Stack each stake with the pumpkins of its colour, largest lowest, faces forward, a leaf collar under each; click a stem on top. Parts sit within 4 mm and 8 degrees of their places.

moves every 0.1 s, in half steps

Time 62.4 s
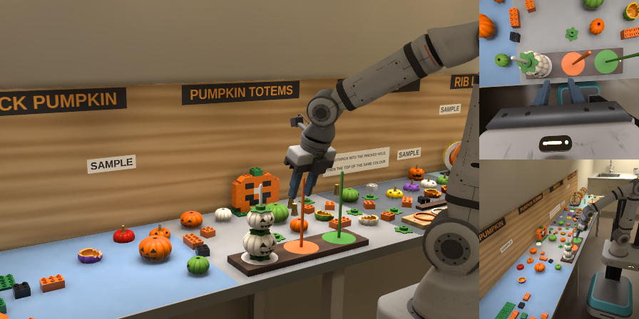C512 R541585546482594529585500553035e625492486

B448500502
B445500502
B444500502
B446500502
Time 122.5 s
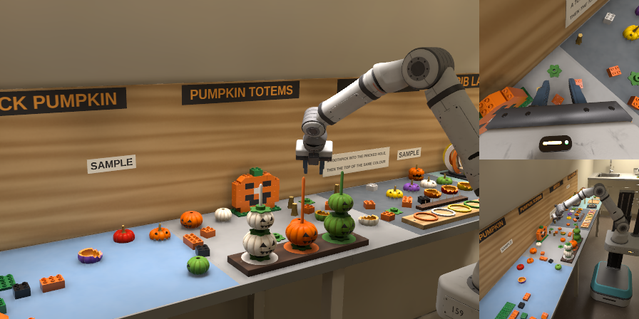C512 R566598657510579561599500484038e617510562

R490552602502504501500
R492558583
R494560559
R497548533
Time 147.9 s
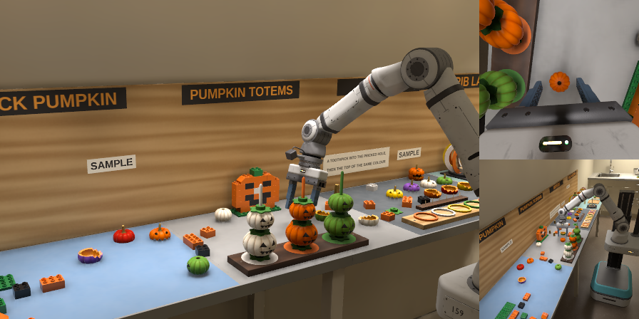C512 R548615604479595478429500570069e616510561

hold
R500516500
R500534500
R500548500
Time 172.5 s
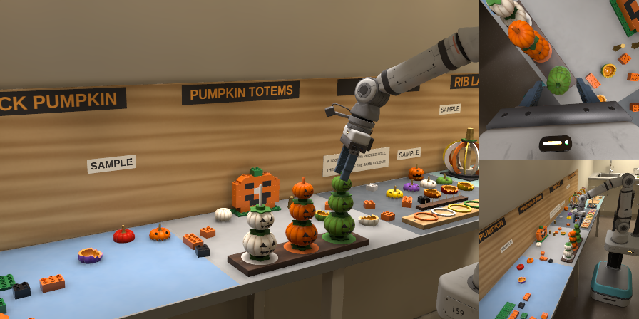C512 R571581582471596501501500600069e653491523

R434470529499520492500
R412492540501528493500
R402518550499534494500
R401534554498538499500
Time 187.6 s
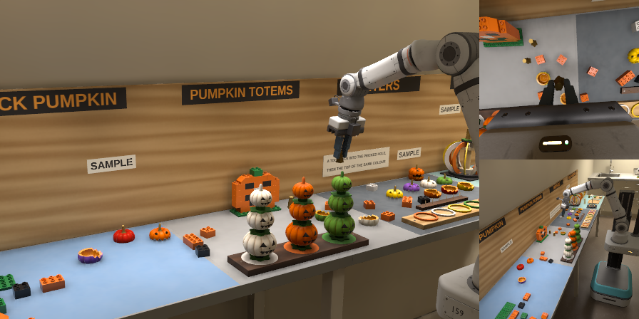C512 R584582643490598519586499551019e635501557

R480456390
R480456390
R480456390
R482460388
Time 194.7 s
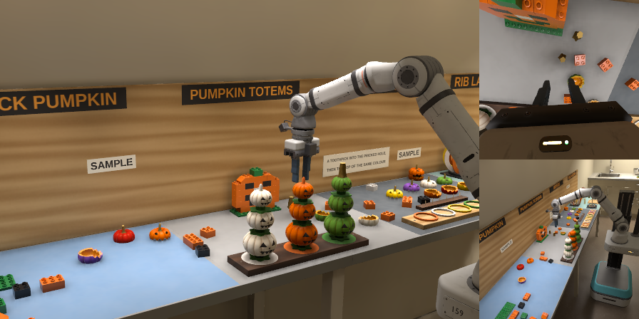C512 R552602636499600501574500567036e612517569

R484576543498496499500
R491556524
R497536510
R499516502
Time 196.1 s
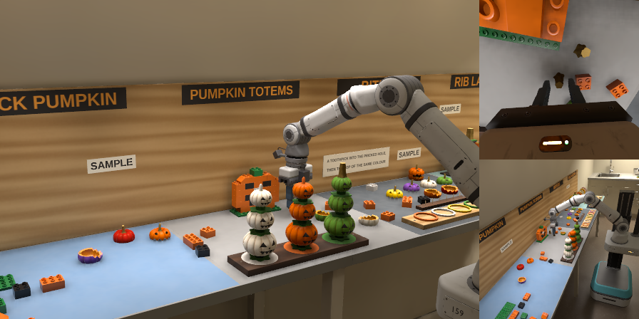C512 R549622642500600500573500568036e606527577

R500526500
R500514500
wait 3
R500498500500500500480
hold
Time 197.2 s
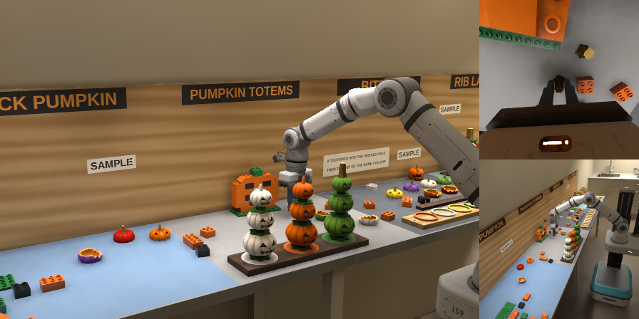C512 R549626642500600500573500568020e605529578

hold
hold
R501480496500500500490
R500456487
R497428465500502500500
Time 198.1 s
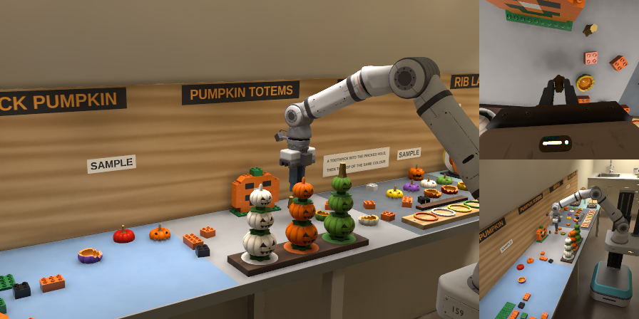C512 R549606628500600501575500566019e611514564

R495422409498508499500
R495424407500508500500
R496428405500508500500
R495430404498508499500
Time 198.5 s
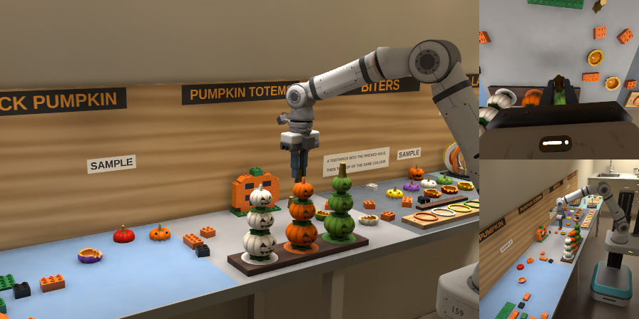C512 R548588607500600501580499560019e618504550

R496432402498508499500
R494434401500508500500
R496436399499508502500
R494440398497508500500
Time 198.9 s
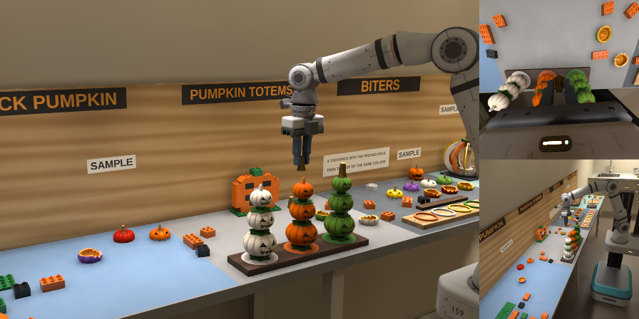C512 R547576588500600501583499556019e625498538

R496450399498508499500
R495474409
R496498425500504500500
R496516456499502502500
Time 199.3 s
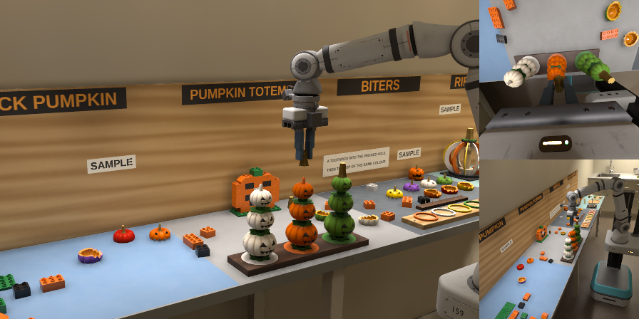C512 R546568567500600501585499552019e630495531

R498522480
R499516494
hold
hold
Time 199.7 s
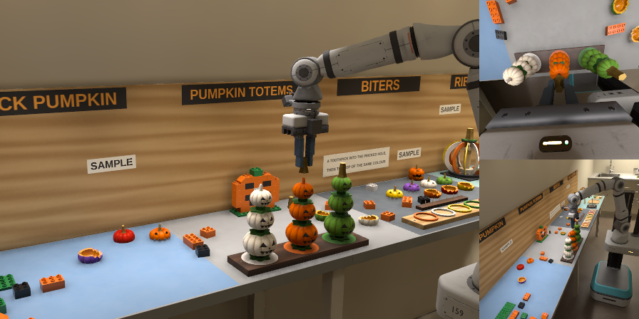C512 R545571564500600501586500552019e631495530

hold
R500510503
R500518503
R499520502
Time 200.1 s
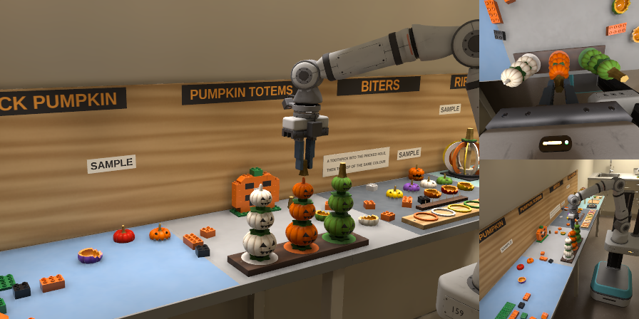C512 R546573565500600501586500552019e630495530

R500518500
R501516498
R500516500
R500514500
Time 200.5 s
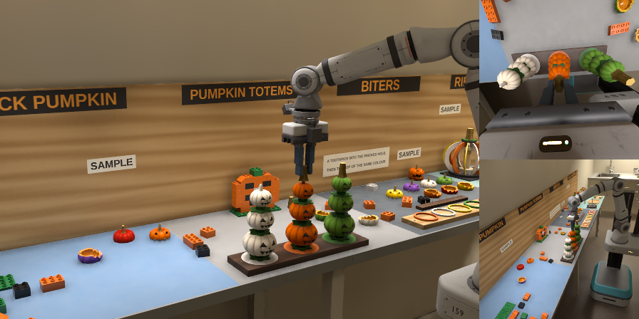C512 R546577565500600501586500552019e629496531

R500512500
hold
hold
hold
R500506500
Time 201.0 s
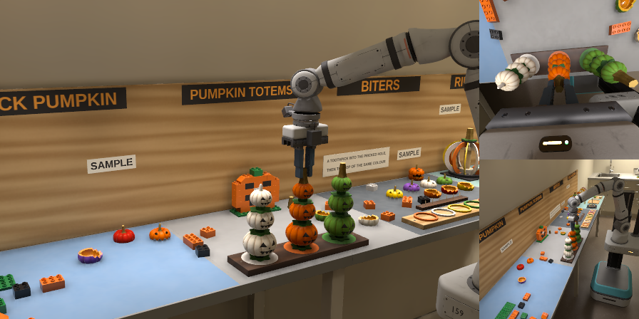C512 R546578564500600501586500552019e629496531

R500514500
R500520500
R500526500
R499528502
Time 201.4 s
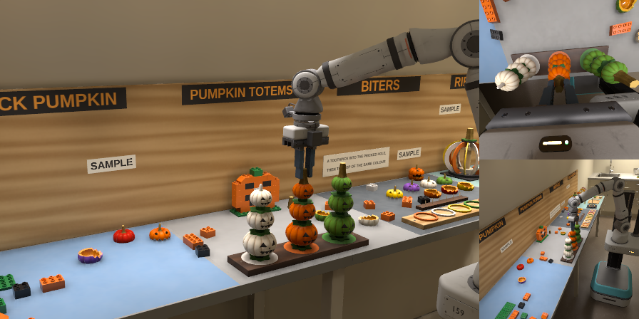C512 R546578564499600501585500552019e629496531

R499532502
hold
hold
R500522500
hold
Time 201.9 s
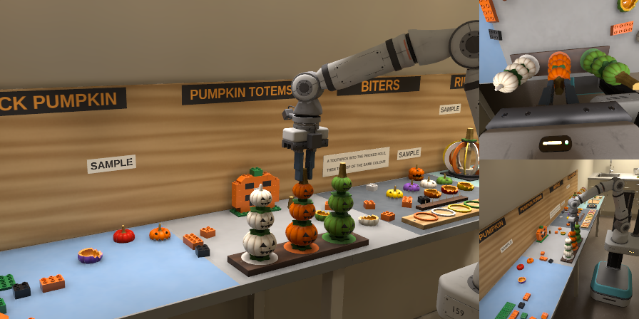C512 R546580565499600501585500552021e629496531

R500518500
R500512500
R500506500
R500500500
R500496500
hold
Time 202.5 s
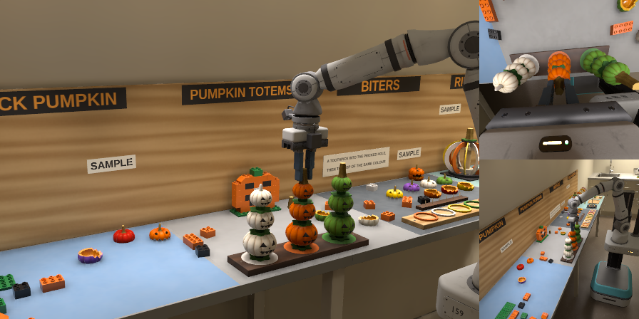C512 R546580565500600501585500552021e629496531

hold
R500496500500500500512
hold
hold
hold
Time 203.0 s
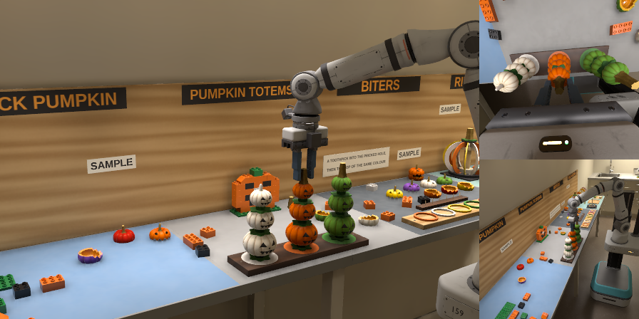C512 R546579565500600501585500552033e629496531

hold
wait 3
R499478502
R498456506500498500503
R492448527500496500500
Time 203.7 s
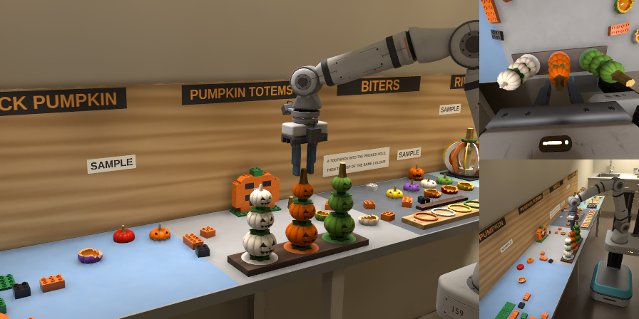C512 R545575565500600501585500552033e629496531

R485458552498490499500
R487484581500482500500
R493514602502474501500
R501536611505468504500
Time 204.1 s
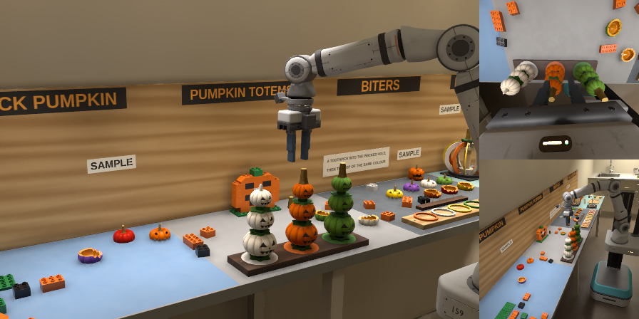C512 R543571580500600501578500562036e624498537

R502548614505466504500
R506554612506464505500
R507556610507464508500
R508558609507464508500
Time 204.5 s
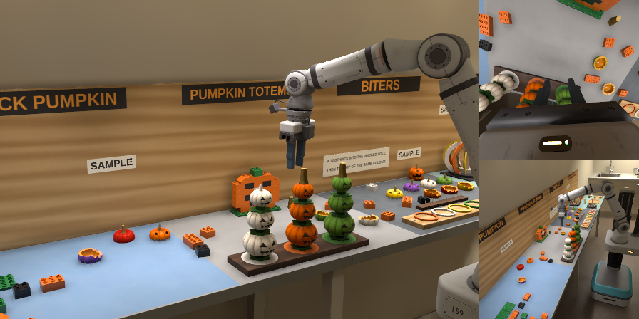C512 R544582604496600503560500580036e619503548

R507558607505464507500
R507560607505464507500
R507560607505466509500
R511558606505466509500
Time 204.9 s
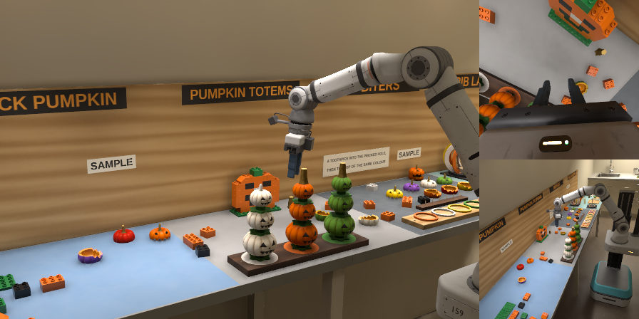C512 R546594626489599504537500593036e615510561

R511560606504464508500
R508560606502464507500
R507560603502466507500
R507554590502470507500
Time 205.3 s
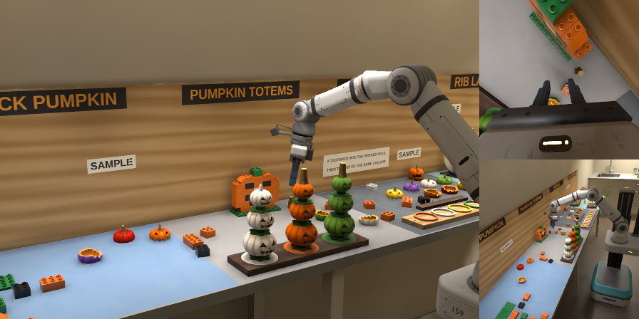C512 R547607648484599501513501599036e612523577

R506546573502476507500
R503532551502482507500
R502522530502490504500
R503510512502496501500
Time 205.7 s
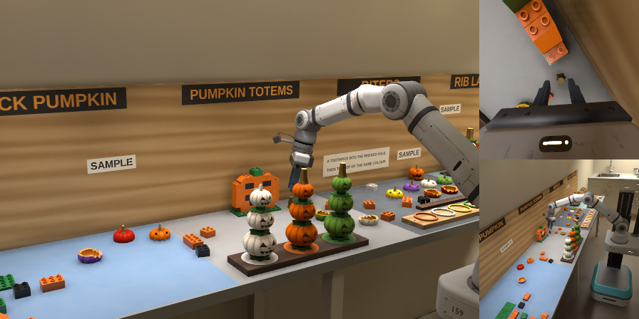C512 R548614659480598500499500600036e611532586

hold
hold
hold
hold
R497514500
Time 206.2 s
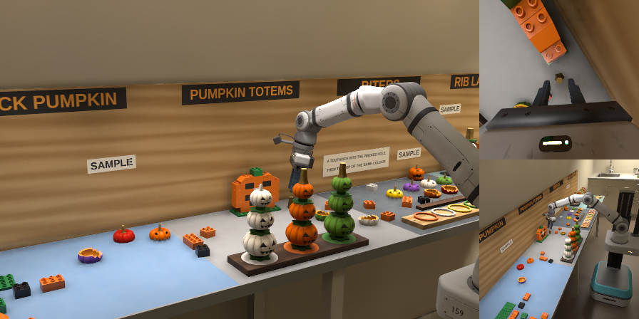C512 R549615660480598500498500600036e611532586

R496530499
R496544499
R498544499
R500538500
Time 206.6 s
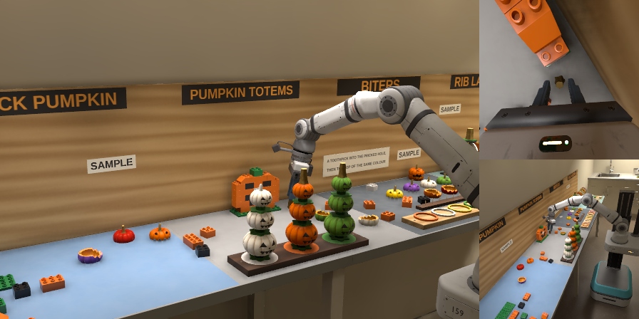C512 R548623660480598500498500600036e610535588

R500526500
hold
R500504500
hold
hold
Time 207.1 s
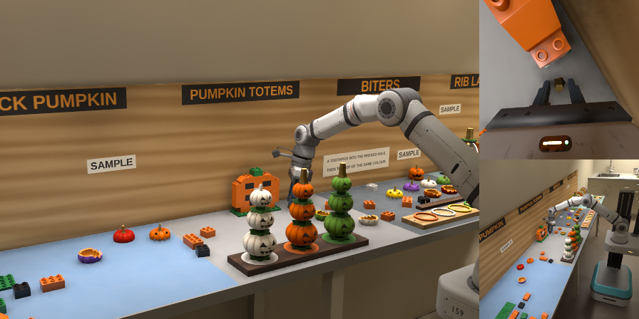C512 R548626660479598500498500600036e610536588

R500500500500500500480
hold
hold
hold
hold
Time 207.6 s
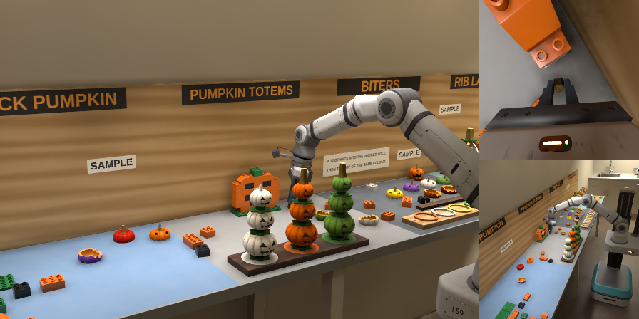C512 R548626660479598500498500600020e610536588

hold
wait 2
R501478496500500500490
R503454487500502500500
R505426465500508500500
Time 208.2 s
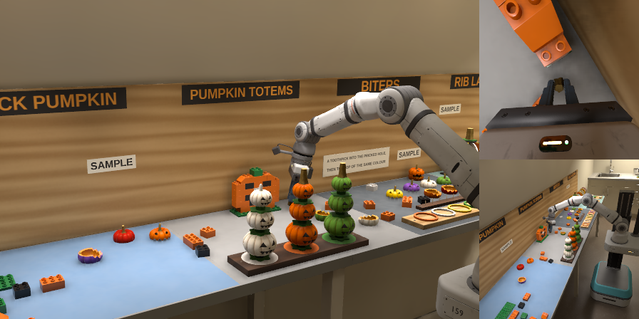C512 R548623660479598500499500600020e610534587

R504412444500514500500
R500408426500520500500
R494416414498522499500
R488426409498524499500
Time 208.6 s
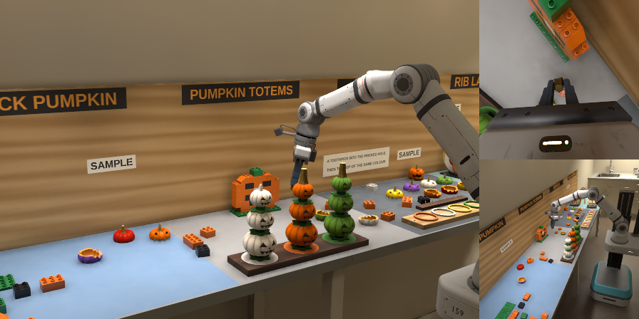C512 R548604645479598503512499599019e615518573

R483430405498524499500
R480436403499526502500
R477440400500528500500
R471444398498528499500
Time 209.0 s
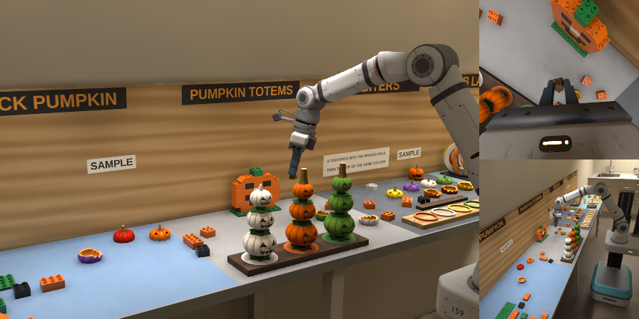C512 R545592627480598506528500596019e619507557

R467448397498528499500
R466452399497530500500
R466454399499530502500
R464454397500530500500
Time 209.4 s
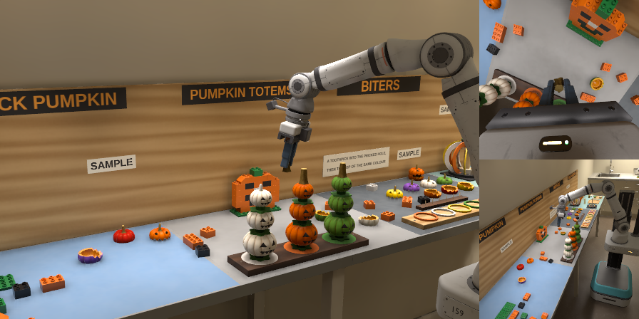C512 R537580603482598511550500586019e622501545

R463458396500530500500
R461460395500530500500
R461462395497528500500
R461462395497528500500
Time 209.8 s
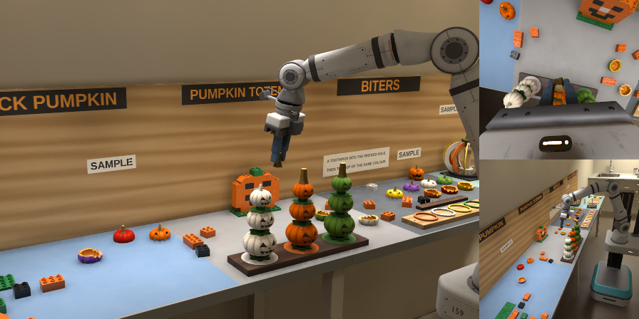C512 R529571581485598515568499574019e622499535

R460466396500530500500
R458474392500530500500
R459482394500528500500
R467502407497522500500
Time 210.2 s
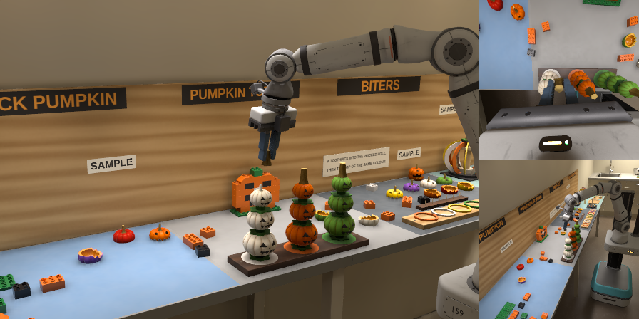C512 R521565559488598518582499558019e618500528

R476522424497514500500
R485532455499508502500
R493528479500504500500
R500516497
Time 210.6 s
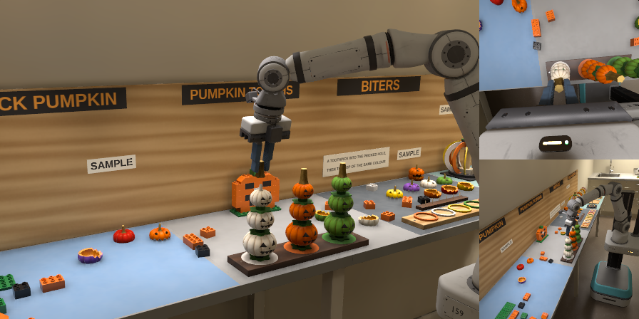C512 R517570548490598518586500551019e615501525

hold
hold
hold
R503508500
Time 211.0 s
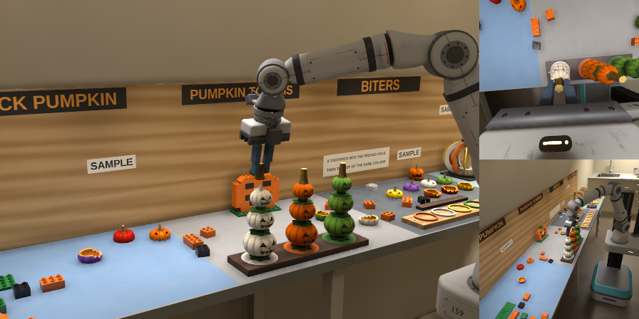C512 R517571548490598518586499551019e614501525

R503516500
R503518500
R502518501
R502516501
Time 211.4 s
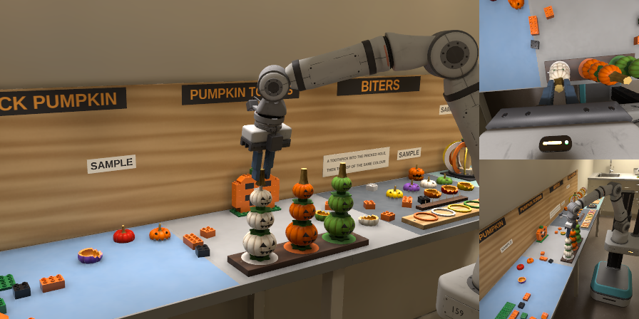C512 R518575548490598518586499551019e614501525

R500514500
R500514500
R500512500
hold
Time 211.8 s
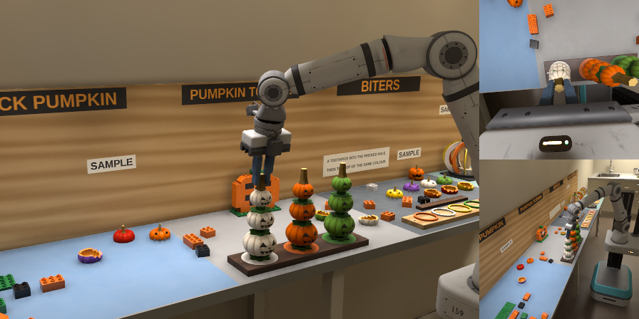C512 R517578548490598518586499551019e614501525

hold
R500500500
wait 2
R500506500
R499514502
R499520502
R499526502500500500500
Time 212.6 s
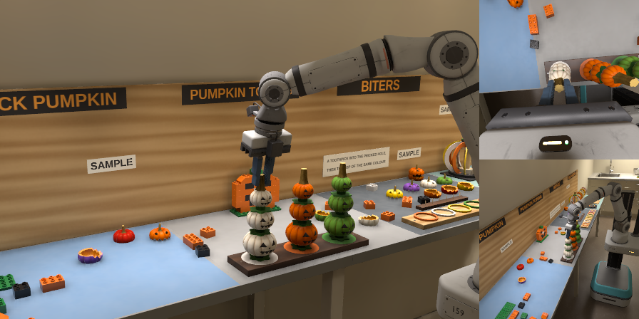C512 R517578548489598518586500552019e614501525

R499530502
R499530504
hold
hold
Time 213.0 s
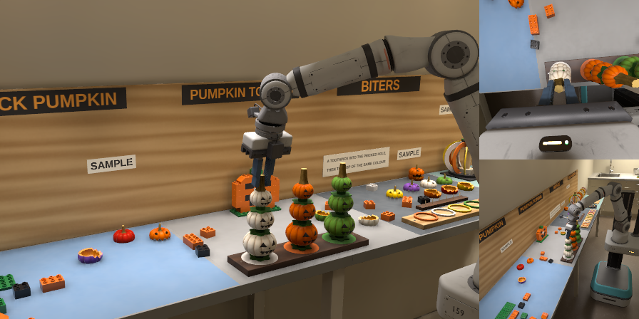C512 R517579548488598518586501552020e614501525

hold
R499516502
R500506500
R500500500
R500496500
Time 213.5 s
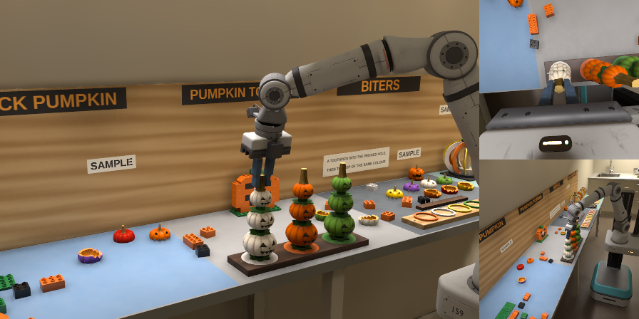C512 R517579548489598518586500552020e614501525

hold
hold
R500496500500500500513
hold
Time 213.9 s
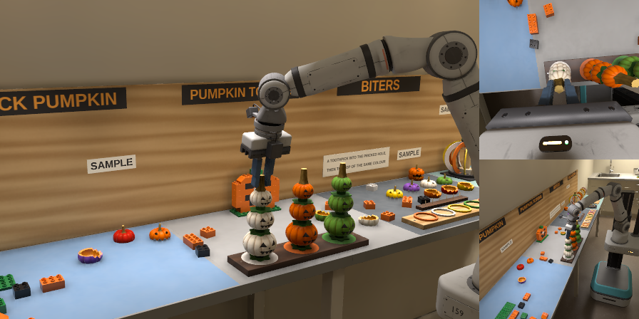C512 R517579548489598518586500552026e614501525

hold
hold
hold
hold
R502478501
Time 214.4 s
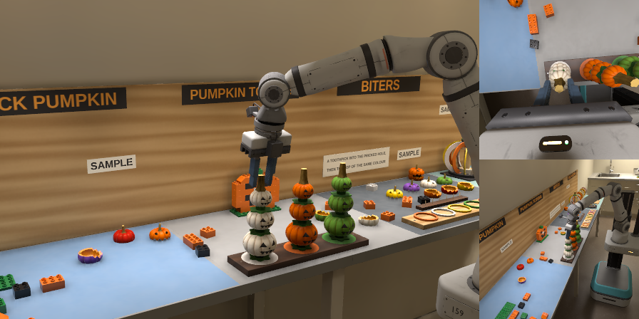C512 R517579548489598518586500552033e614501525

R501452498
R506428492
R512420482
R520428465
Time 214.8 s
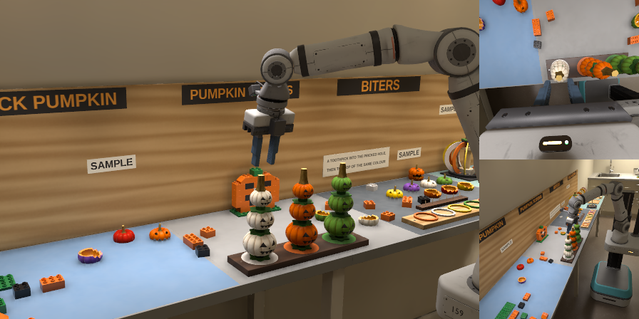C512 R519564546489598518586500552033e617500524

R527444453
R526466457
R519484469
R510496485
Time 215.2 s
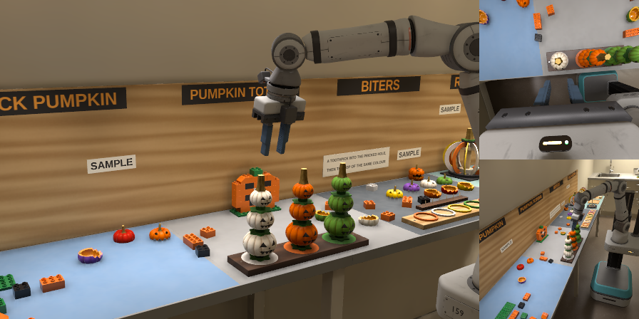C512 R524557538489598518586500552033e623497521

hold
hold
hold
hold
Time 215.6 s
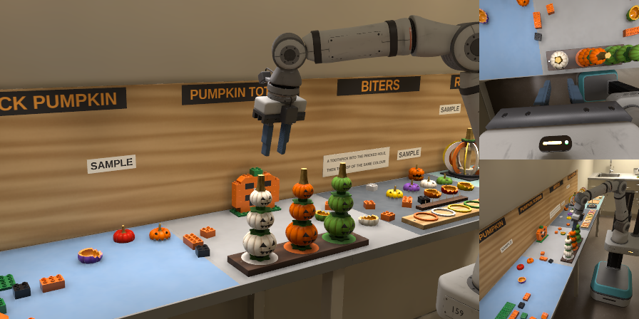C512 R524557537489598518586500552033e623497521

hold
hold
hold
hold
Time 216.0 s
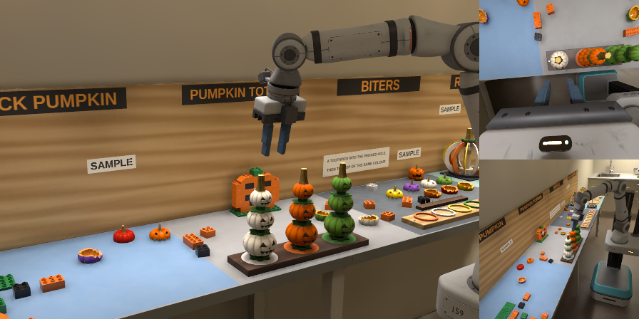C512 R524557537489598518586500551033e623497521

done
